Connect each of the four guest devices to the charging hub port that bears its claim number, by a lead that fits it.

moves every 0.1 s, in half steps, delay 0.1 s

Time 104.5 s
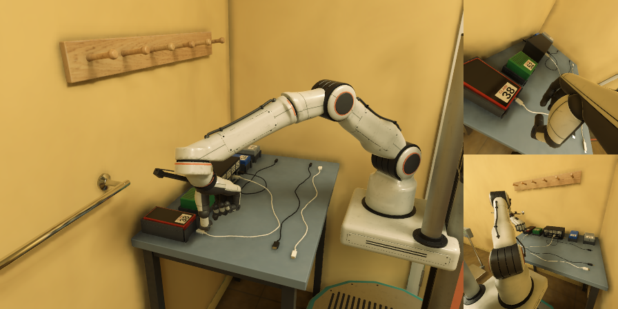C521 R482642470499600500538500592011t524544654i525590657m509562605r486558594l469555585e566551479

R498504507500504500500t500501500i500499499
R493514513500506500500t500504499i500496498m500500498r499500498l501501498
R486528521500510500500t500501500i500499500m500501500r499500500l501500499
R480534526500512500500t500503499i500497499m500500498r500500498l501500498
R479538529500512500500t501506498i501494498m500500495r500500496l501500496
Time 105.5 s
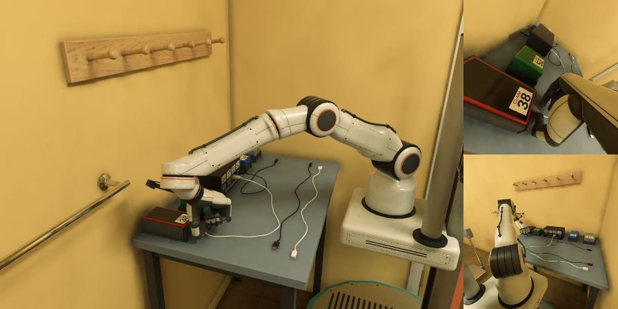C521 R475655478500600500550500587007t524546655i525588657m509562604r486557593l470555585e557563481

R503508500
hold
hold
Rt500503500i499498501
Rt500505500i500496501
hold
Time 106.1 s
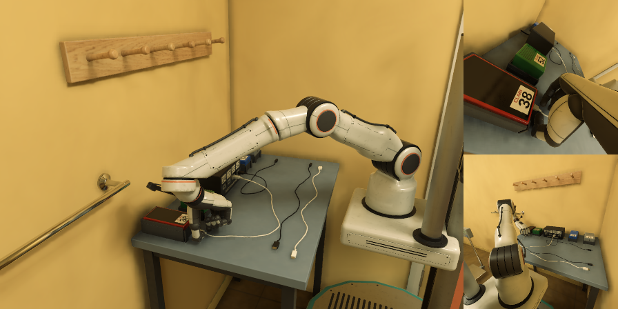C521 R475657478500600500550500587007t524546655i525588656m509561606r486557593l470555585e557563481

Rt500503500i500496500
Rt500502500i500496500
Rt500503500i500496501
Rt500503500i500496501
Rt500504500i500496501
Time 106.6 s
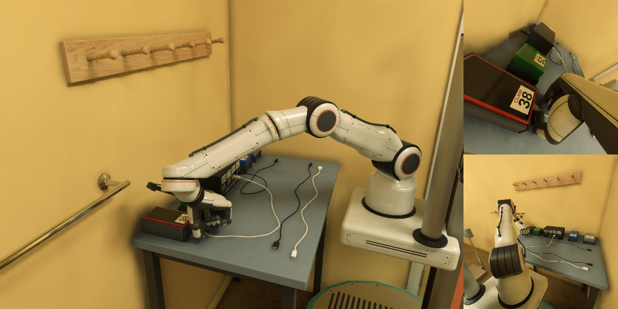C521 R475657478500600500550500587000t524552655i526582656m509561606r486557593l470555585e557563481

Rt500504500i500496501
Rt500504499i501495500
Rt500504499i501495500
Rt500501499i500498499m500501500
R502500499t500504498i500497498m500500497r500500498l501500497
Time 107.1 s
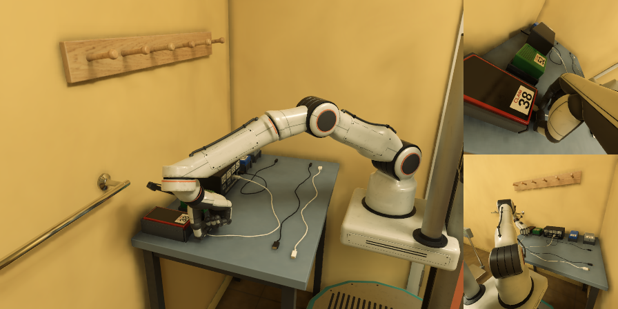C521 R475657478500600500550500587000t524556655i527577657m509561605r486557593l470555585e557563481

R502492499i500496498m500500496r500500496l501500496
R506482498m500500495r500500496
R521482494t501504498m500500496r500501496l500501497
R534488488m500500495r500501496l501501497
R542494485m500500496r500501496l501501497
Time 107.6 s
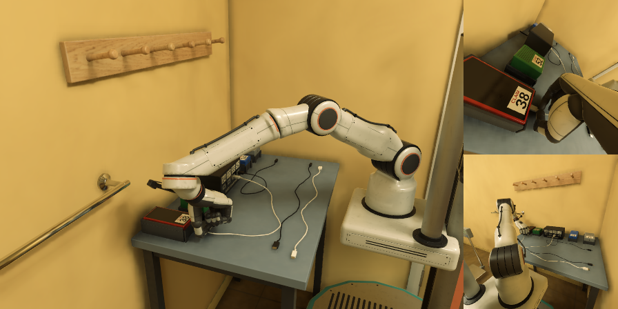C521 R477655477500600500550500587000t524556655i526576656m509562600r486557589l470556581e558561481

R543498484i501496498m500500496r500501496l501501497
R542500485t501505497m500500496r500501496l500501497
R542500485t501506497i501495498m500500496r499501496l500501497
R528506491t501507497i501495497m500500496r499501496l500501497
R515512496
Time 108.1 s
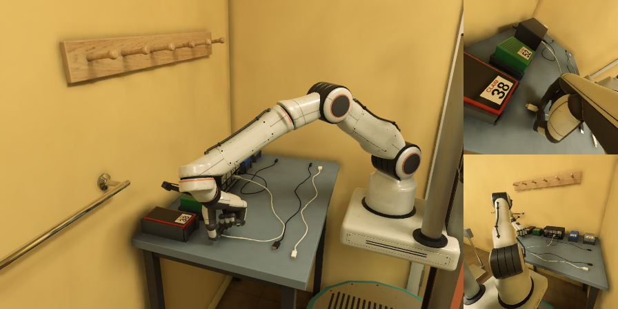C521 R488655473499600500550501587000t524556655i527576656m509562593r486559583l470558575e565552480

R504510499t501503497i500499498m500500502r500500501l501499501
R503502500t500495499i499506499m500500507r500499506l500499502
Rt500489501i498511501m500497509r500498512l500499507
Rt500489501i498511501m499500510l500499505
Ri499506501m499501507
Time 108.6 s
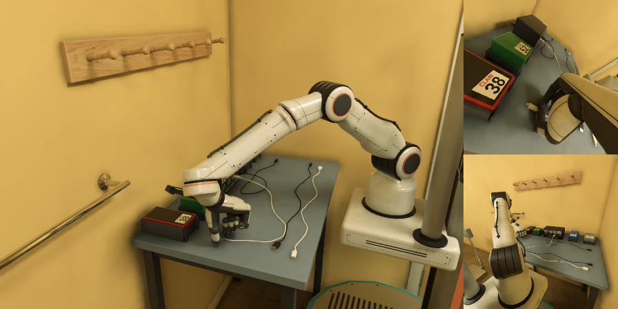C521 R489657472500600500550500587000t524552654i526581656m510561598r486558587l469557577e565552479

Rt500498500m499502505r500500502l500500502
Rl500500502
R501496502l501500502
R501486502l501500502
R501474502500498500500t500498500i500501500
